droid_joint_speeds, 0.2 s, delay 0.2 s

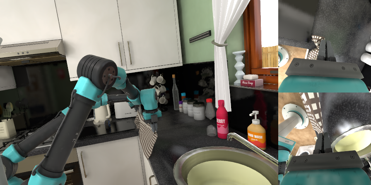R joints -5 24 102 -26 57 -28, 596 -311 139, 2 -2 -100, 74 -67 3, 3. L joints -24 67 39 -48 67 92, 883 23 163, 47 27 -84, 77 -60 24, 2. Camera -161 -808 488, 79 59 -14, 58 -80 -13

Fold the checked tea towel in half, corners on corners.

[0.18, 0.21, -0.24, -0.12, -0.14, -0.15, 0.95, 0.06, 0.18, 0.02, -0.13, -0.78, 0.27, 1.00]
